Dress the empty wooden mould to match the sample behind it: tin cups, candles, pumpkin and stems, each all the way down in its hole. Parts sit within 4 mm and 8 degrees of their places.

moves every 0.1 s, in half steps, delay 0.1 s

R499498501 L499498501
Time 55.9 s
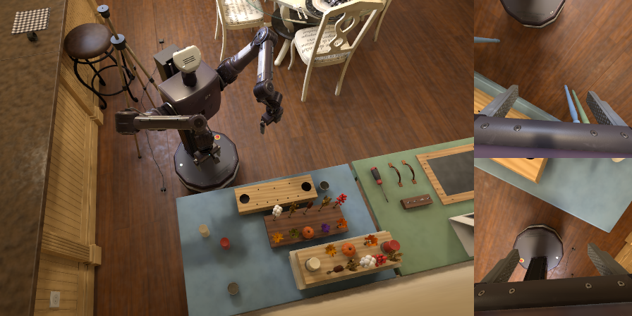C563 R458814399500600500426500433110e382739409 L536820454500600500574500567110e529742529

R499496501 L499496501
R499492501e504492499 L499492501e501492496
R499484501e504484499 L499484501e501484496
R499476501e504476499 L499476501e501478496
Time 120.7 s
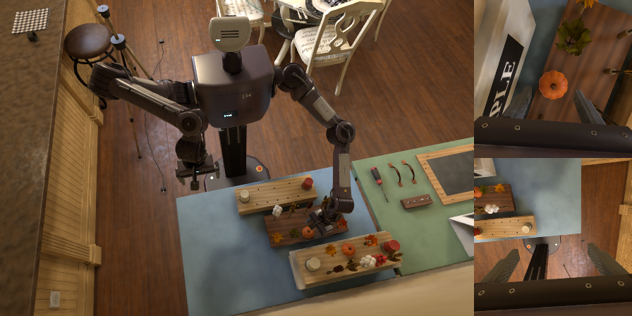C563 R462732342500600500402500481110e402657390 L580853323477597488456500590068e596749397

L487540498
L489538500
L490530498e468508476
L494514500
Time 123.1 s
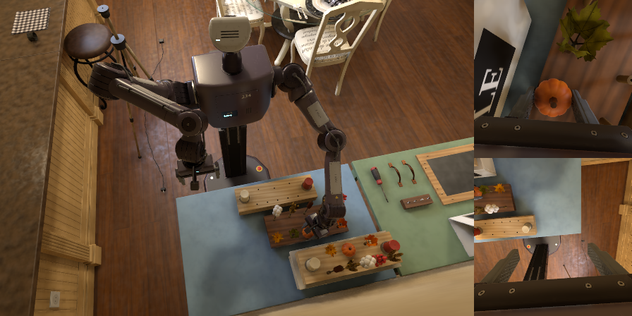C563 R462732342500600500402500481110e402657390 L578861322477597488456500590056e589752393

hold
hold
L499478504
L499456504
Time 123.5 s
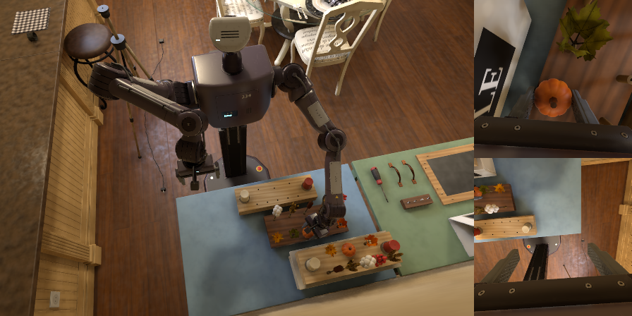C563 R462732342500600500402500481110e402657390 L578859322477597488456500590056e591751393

L501444504
L497436503
L493418501
L484404498500502500500
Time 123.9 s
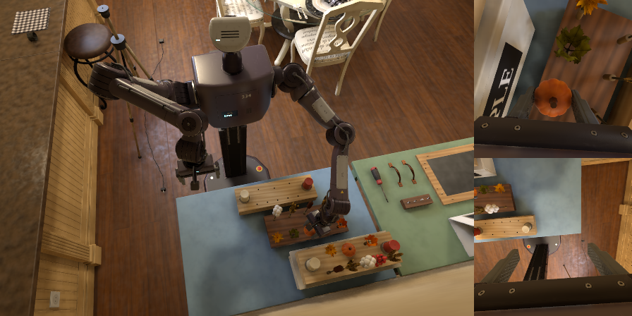C563 R462732342500600500402500481110e402657390 L577846322477597488456500590056e599745397

L472398497500506500500
L460398497501508501500
L449402497503508500500
L438408499500508500500
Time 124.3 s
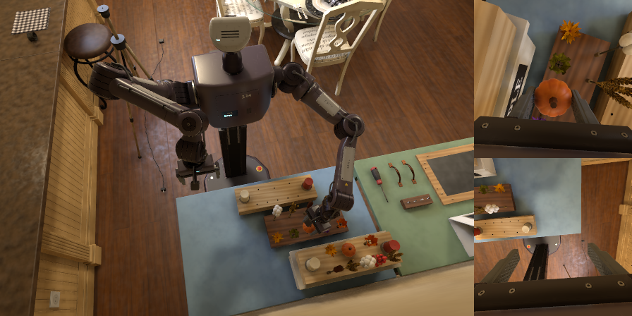C563 R462732342500600500402500481110e402657390 L569824321476597490460500592056e603737398

L429416511500506500500
L426422522e500470489
L427432543e508468500
L433446566e517466511
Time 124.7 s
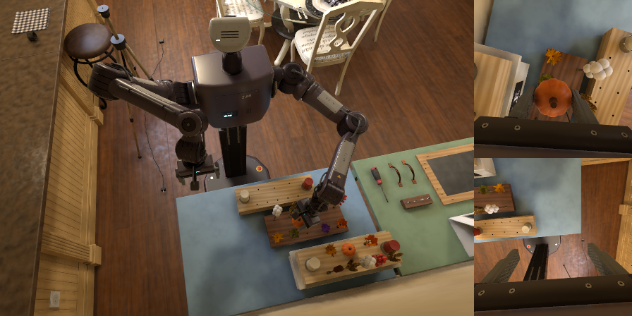C563 R462732341500600500402500481110e402657390 L554807326476597490463501593056e605730397

L447464586501498501500e525476529
L462478599501496501500
L475494606
L483508609
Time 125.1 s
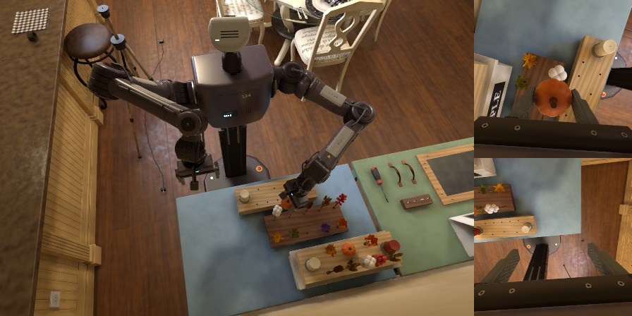C563 R462732342500600500402500481110e402657390 L545801346476597489461500592056e612727407

L488524607500504500500
L489538603500508500500
L488554593501514501500
L488570582501516501500
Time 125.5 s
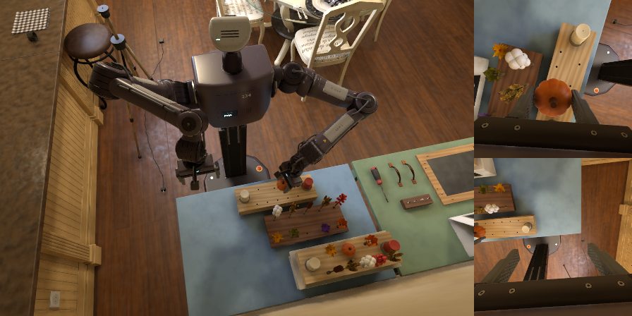C563 R462732342500600500402500481110e402657390 L542812371475597491468500595056e617730419

L488584565500516500500
L487594549500516500500
L488600531500514500500
L491598520500510500500
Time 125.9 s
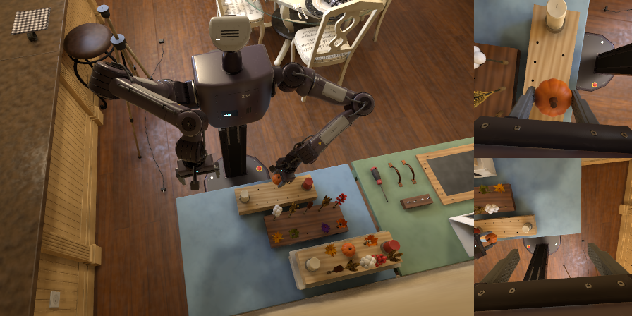C563 R462732342500600500402500481110e402657389 L540833380475597495479500598056e616737422

L496580513500506500500
L497558506
L499528504
L500506503
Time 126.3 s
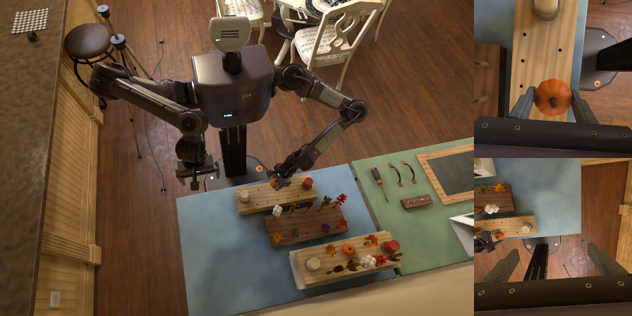C563 R462732342500600500402500481110e402657389 L540844381474597496481499598056e614743421

hold
hold
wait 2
L499500499
hold
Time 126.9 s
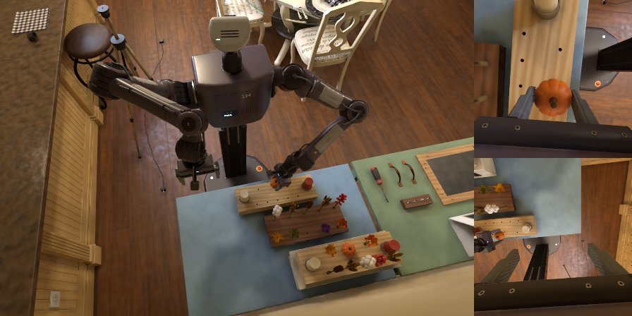C563 R462732342500600500402500481110e402657390 L540844381474597495480500598056e614743421

hold
L499498501
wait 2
L500506503499502499500
L500514503
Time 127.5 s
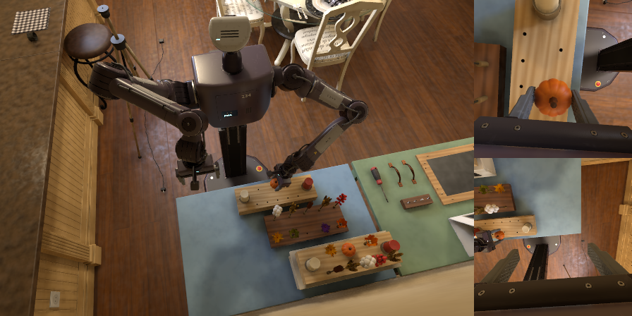C563 R462732342500600500402500481110e402657390 L540844381475597495481500598056e613743421

L500518503
L497518503499500501500
L497522503
L500528503
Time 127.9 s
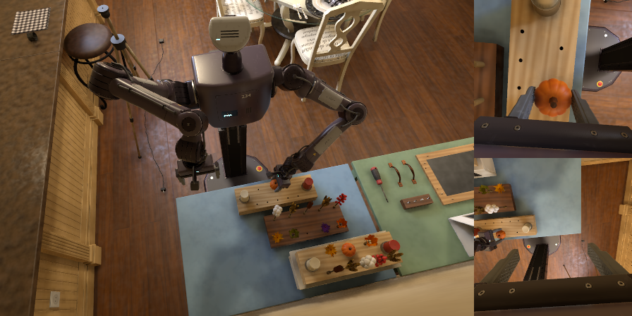C563 R462732342500600500402500481110e402657390 L540849381474597495481501598056e612745421

L500530503
L500528500
L499518501
hold
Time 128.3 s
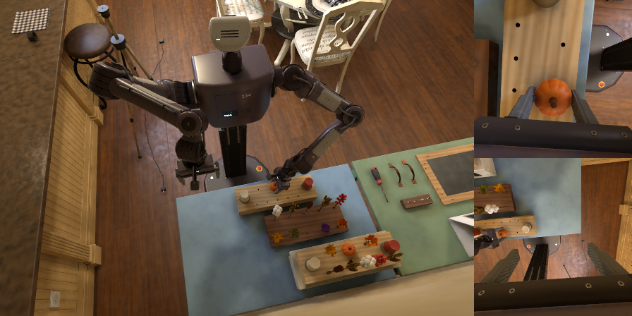C563 R462732342500600500402500481110e402657390 L540855381474596495481500598056e611748420

hold
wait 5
L501500501500500500512
hold
hold
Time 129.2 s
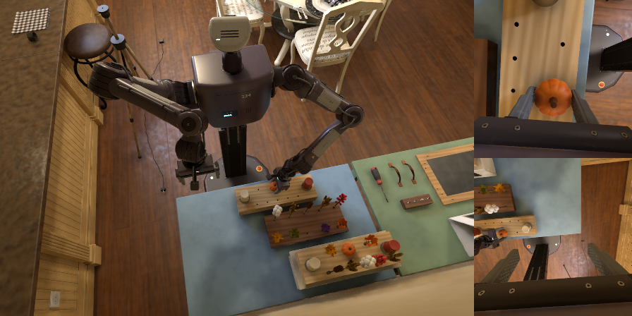C563 R462732342500600500402500481110e402657389 L540855381474596495481500598056e611748420

L499500501
hold
L499500501
hold
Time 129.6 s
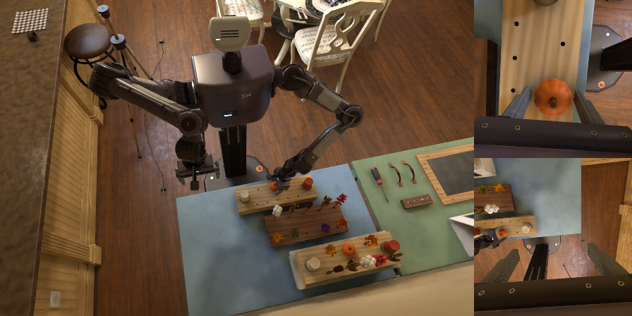C563 R462732342500600500402500481110e402657389 L540855381474596495481500598068e611748420

hold
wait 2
L504478504
L510456504500500500460
L514444503500500500460
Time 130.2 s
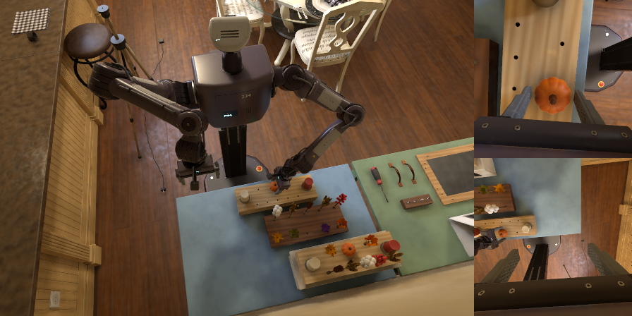C563 R462732342500600500402500481110e402657390 L541851381474596495481501598068e613745422

L516442504500498500460
L516456502500490503500
L516472496499480507500
L520480489497474508468
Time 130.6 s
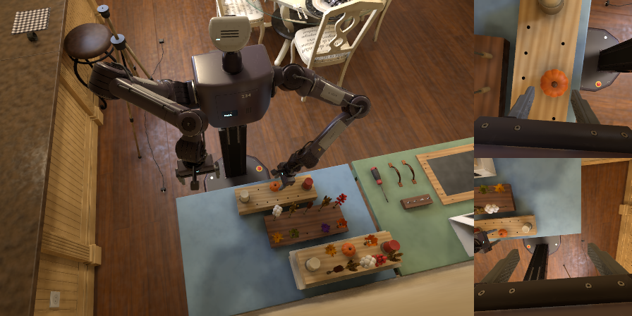C563 R462732342500600500402500481110e402657389 L545841380472596491471500596037e617739427

L526482486497468508500
L526482486496466510500
L526484486494464511500
L524486487493464510500
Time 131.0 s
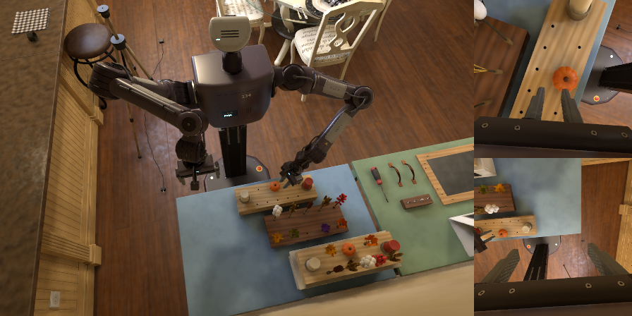C563 R462732342500600500402500481110e402657389 L551837377468593480446500584026e619735436

L523488486493466510500
L523490486491466508500
L521490485491464508500
L519492487491464508500
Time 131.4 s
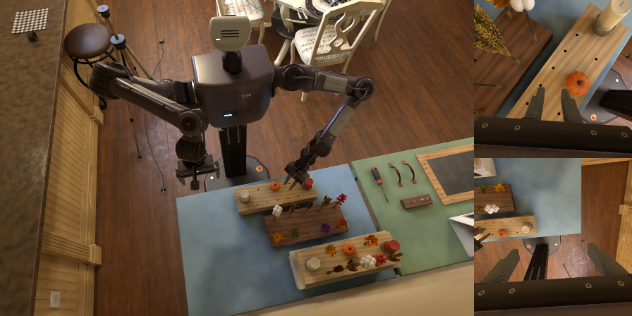C563 R462732342500600500402500481110e402657389 L556835374469590468428500570026e621731442

L519494487489466508500
L520494486489466508500
L520496486489466506500
L521498485487466504500
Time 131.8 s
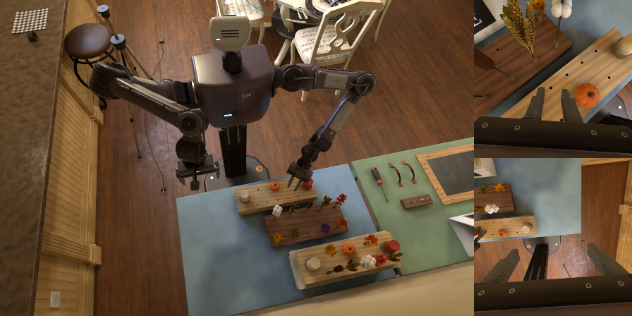C563 R462732342500600500402500481110e402657389 L560834370475585453412500548026e621729446

L521500482486468506500
L523502480486468506500
L527504479484466504500
L530508476484466504500
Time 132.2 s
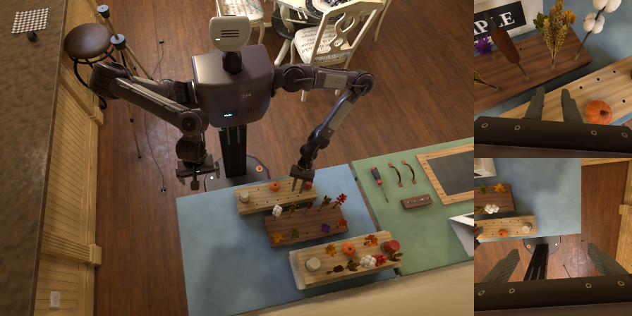C563 R462732342500600500402500481110e402657389 L567835365487577438402500521026e620731447

L533512473484466501500
L536514468484466501500
L537518464484468501500e490538473
L529518469487474498500e489536472
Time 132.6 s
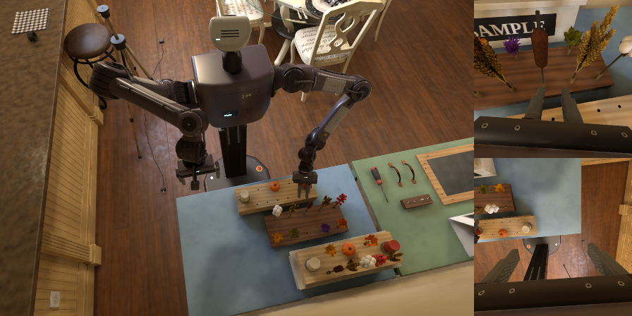C563 R462732342500600500402500481110e402657389 L575839357502570428400500497026e619738444

L517514478490482498500
L507508490496490499500
hold
hold
